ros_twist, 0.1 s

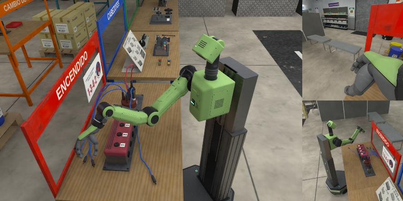R 736 60 301, 13 52 -85, 98 -22 1, 49, tips 15 15 125, 21 79 126, 4 79 125, -13 79 121. Base. Camera 721 871 1149, -29 -75 -59, -92 38 -3

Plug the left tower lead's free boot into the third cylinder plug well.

twist: {linear: {x: 0.000, y: 0.002, z: 0.004}, angular: {x: 0.00, y: 0.00, z: 0.00}}
gripper: {position: 0.049}
thumb: {thumb_x: 0.000, thumb_y: 0.000, thumb_z: 0.000}
index: {index_x: 0.000, index_y: 0.000, index_z: 0.000}
middle: {middle_x: 0.000, middle_y: 0.000, middle_z: 0.000}
ring: {ring_x: 0.000, ring_y: 0.000, ring_z: 0.000}
cmd_vel: {linear: {x: 0.000, y: 0.000}, angular: {z: -0.22}}
